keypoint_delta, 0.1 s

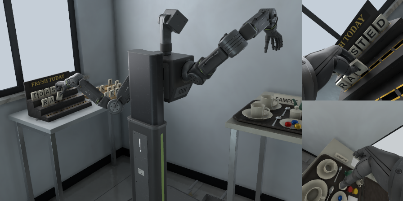R 601 293 1632, 0 100 0, 71 0 71, 81, tips 13 -10 103, 18 89 104, 3 90 105, -11 90 102, -24 88 86. L -608 601 1981, -44 88 18, 70 47 -54, 6, tips 13 -30 104, 20 -47 105, 5 -48 104, -9 -35 47, -18 -35 43. Base. Camera 713, -1 32 95, 100 3 0

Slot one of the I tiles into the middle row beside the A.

R500500500500500500500500500 L494503491494497502502503496t503483494i498509497m500506497r500500500l500500500 B500500500
